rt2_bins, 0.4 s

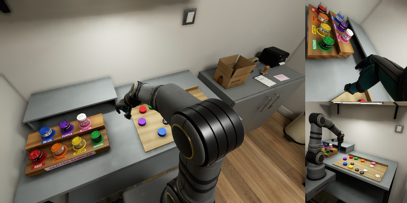R 460 94 966, 0 0 -100, 82 57 0, 33, tips 12 8 105, 12 71 105, 5 36 62. Base. Camera 14 128 1485, 65 -27 -71, -38 -93 0

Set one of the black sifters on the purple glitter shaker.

0 112 49 109 128 128 112 150 128 128 128 128 128 128 128 128 128 128 128 128
